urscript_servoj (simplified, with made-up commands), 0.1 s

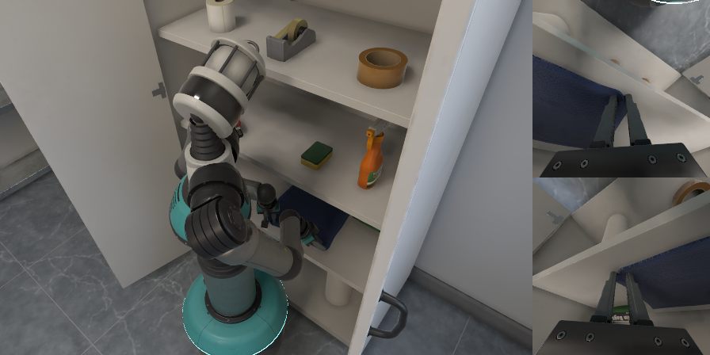R joints 30 -7 -95 61 -1 -61 86, 329 146 17, 52 11 -85, -20 98 1, 17. L joints -32 22 -8 110 -3 -75 101, 160 291 16, 7 29 -96, -99 15 -3, 16. Torso joints 48. Camera 94 -660 1170, 4 72 -70, 99 -10 -4
right: servoj([0.5314, -0.1216, -1.6629, 1.0575, -0.0202, -1.0706, 1.5025])
right: rq_move(201)
left: servoj([-0.5580, 0.3807, -0.1411, 1.9116, -0.0610, -1.3130, 1.7697])
left: rq_move(205)
set_torso([0.048])

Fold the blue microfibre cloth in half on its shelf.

right: servoj([0.5513, -0.1363, -1.7030, 1.0331, 0.0065, -1.0664, 1.5273])
right: rq_move(227)
left: servoj([-0.5487, 0.3777, -0.1451, 1.8904, -0.0593, -1.3087, 1.7669])
left: rq_move(231)
